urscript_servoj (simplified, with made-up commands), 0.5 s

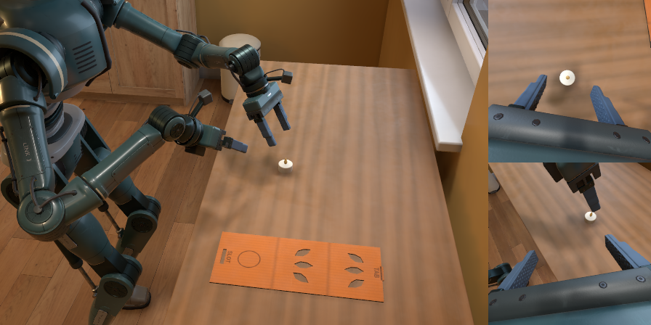R joints 30 51 -34 123 -114 60 -18, 461 -130 978, 45 61 -65, 87 -46 18, 110. L joints 59 3 -53 76 -146 86 29, 591 -32 949, 44 -18 -88, -39 -92 0, 72. Torso joints 416. Base. Camera 629 -1158 1717, -9 79 -61, 99 11 -1
right: servoj([0.5290, 0.8922, -0.5989, 2.1434, -1.9904, 1.0416, -0.3056])
right: rq_move(0)
left: servoj([1.0256, 0.0550, -0.9295, 1.3244, -2.5477, 1.4962, 0.5127])
left: rq_move(88)
set_torso([0.416])
set_base([0.000, 0.000, 0.0000])

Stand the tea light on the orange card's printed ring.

left: servoj([1.0072, 0.0493, -1.0147, 1.2100, -2.5468, 1.3433, 0.5171])
left: rq_move(121)
